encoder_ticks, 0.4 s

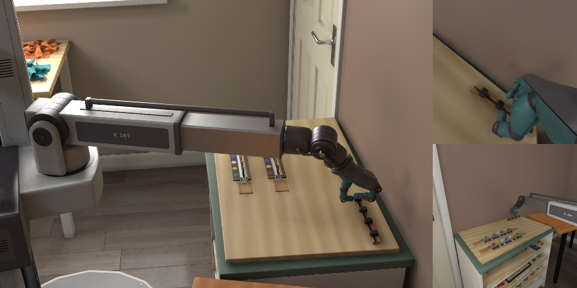R joints 29 90 239 11 -54 -19, 791 -359 837, 0 0 -100, 97 -24 0, 13, tips 18 26 104, 18 70 105, 6 36 87, -9 31 78, -18 32 70. Torso joints 543. Base. Camera 72 -1527 1793, 23 84 -50, 96 -29 -3
2376,3067,239,2172,1432,1833,13,18,26,104,18,70,105,6,36,87,-9,31,78,-18,32,70,543,0,0,2048

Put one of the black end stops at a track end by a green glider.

2387,3063,254,2189,1437,1812,13,18,26,104,18,70,105,6,36,86,-9,31,78,-18,33,71,543,0,0,2048
